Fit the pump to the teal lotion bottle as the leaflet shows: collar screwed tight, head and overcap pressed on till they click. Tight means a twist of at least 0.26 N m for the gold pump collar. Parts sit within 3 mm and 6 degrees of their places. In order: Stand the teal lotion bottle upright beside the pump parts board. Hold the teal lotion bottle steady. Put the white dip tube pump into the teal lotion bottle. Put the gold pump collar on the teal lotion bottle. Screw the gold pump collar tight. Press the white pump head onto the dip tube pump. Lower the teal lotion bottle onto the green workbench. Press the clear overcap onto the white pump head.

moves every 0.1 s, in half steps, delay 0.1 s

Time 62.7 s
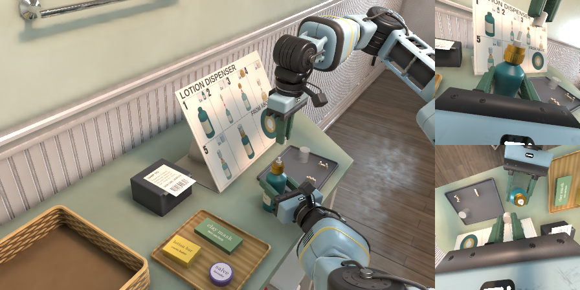C533 R538619436500600500451500413017e599562483 L534644433452500588588500548050e548608319

R481508476500456500500
R494504493500486500500
R500500500
hold
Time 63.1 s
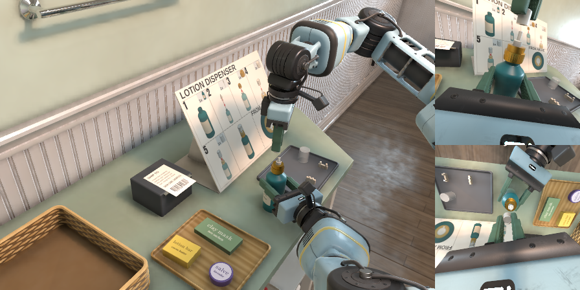C533 R536620433500600501469501405017e595563481 L534644433452500588588500548050e548608319

R501500498
R506504489
R509508482
R506512485
R503516493498500499500
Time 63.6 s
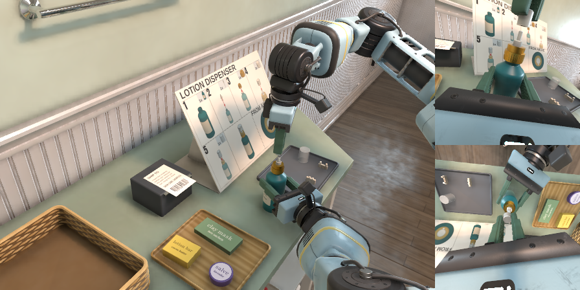C533 R537621430500600501469501405017e594563481 L534644433452500588588500548050e548608319

R501520498
R499522502
R499524502
R501528503
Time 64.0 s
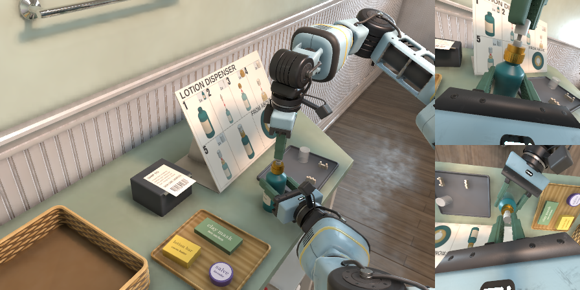C533 R537623430500600500469500405017e594563481 L534644433452500588588500548050e548608319

R501526503
R501518503
R499506502
R499496502
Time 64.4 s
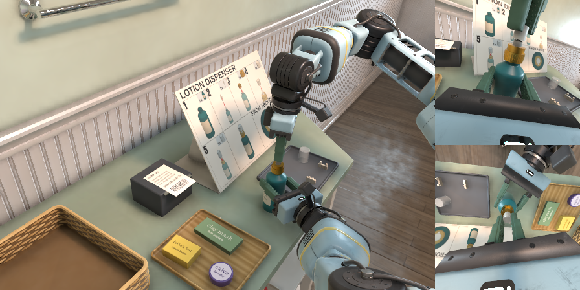C533 R537625430500600500469500405017e594564481 L534644433452500588588500548050e548608319

R499492502
hold
hold
hold
R500494500502500501517
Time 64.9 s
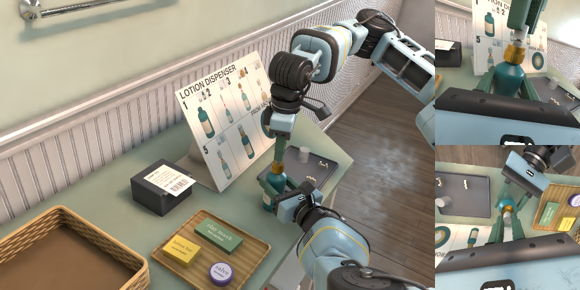C533 R537624430501600500469500405017e594564481 L534644434452500588588500548050e548608319

hold
hold
R500502500
hold
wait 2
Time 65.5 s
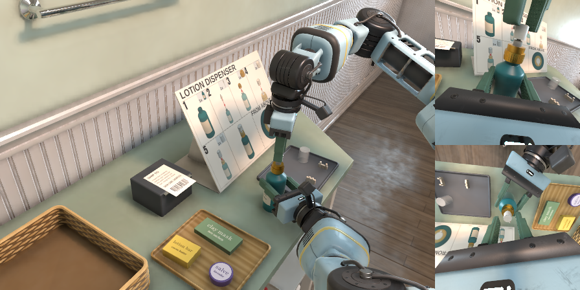C533 R537624430500600500469501405034e594563481 L534644433452500588588500548050e548608319

R510488514498510499526
R520476531497526497500e529506520
R533482553498550495500e549514534
R544494570497572492500e564518539
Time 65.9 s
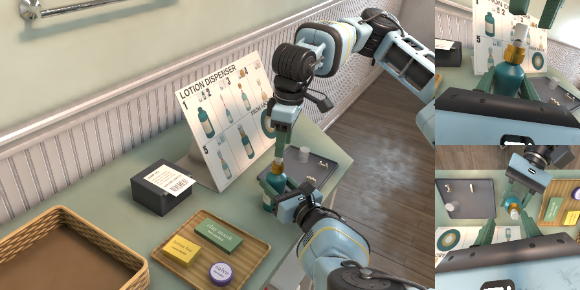C533 R540620434502600499456500410060e597563483 L534644433452500588588500548050e548608319

R551500579494582493500e576526542
R551504579492582493500e582538542
R548510576491582495500e583544536
R547518573491582496500e585550530
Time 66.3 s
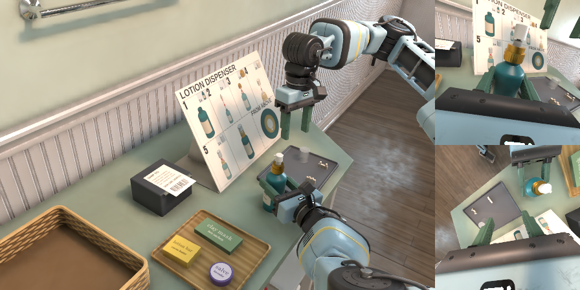C533 R551621451504600491412500452060e613570492 L534644433452500588588500548050e548608319

R544530570493580497500e582564527
R540540569492580499493
R536552563491580501500
R532556557490578503500
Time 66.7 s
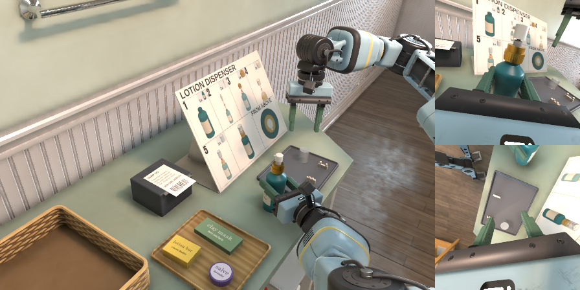C533 R561630468496598483402500520053e637586498 L534644433452500588588500548050e548608319

R529562554492578503500
R524564550492574503500
R520560542494566504500
R516550532496554505500
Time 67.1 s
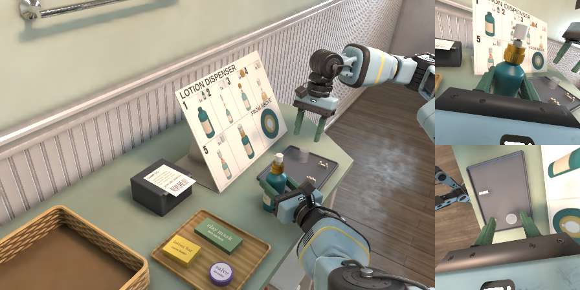C533 R566642478485597482424501565053e649596497 L534644433452500588588500548050e548608319

R509528516499530504500
R502508505
hold
hold
R497516501500500500492
